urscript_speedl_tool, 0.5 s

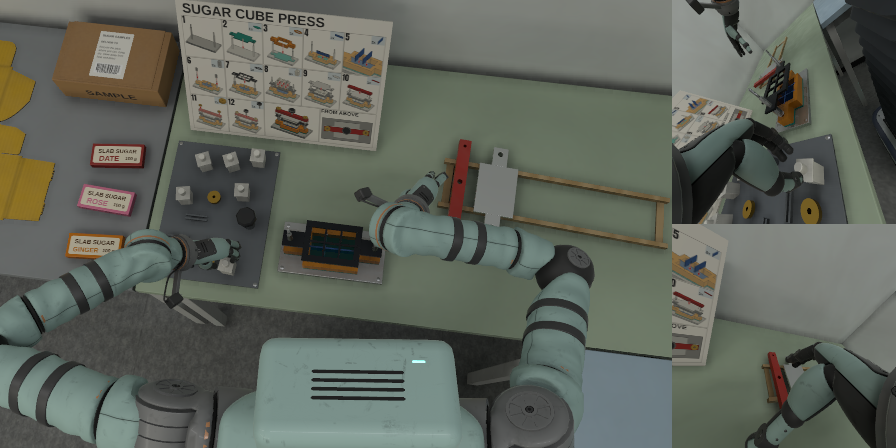R 144 1068 389, -12 96 26, 77 -8 63, 81, tips 12 -16 100, 17 93 103, 3 96 102. L -225 1159 280, 0 100 0, -88 0 -47, 24, tips 13 -21 104, 19 -58 105, 5 -57 105. Base. Camera 1234, 0 96 29, 100 0 0

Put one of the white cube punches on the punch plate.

speedl(in_tool([-0.053, 0.140, -0.001, -0.31, 0.18, 0.61]), a=5) # right
rq_move(0) # right
set_thumb([0.000, 0.000, 0.000]) # right
set_index([0.000, 0.000, 0.000]) # right
set_middle([0.000, 0.000, 0.000]) # right
speedl(in_tool([0.000, 0.000, 0.000, 0.00, 0.00, 0.00]), a=5) # left
rq_move(178) # left
set_thumb([0.000, 0.000, 0.000]) # left
set_index([0.000, 0.000, 0.000]) # left
set_middle([0.000, 0.000, 0.000]) # left
set_base([0.000, 0.000, 0.000])
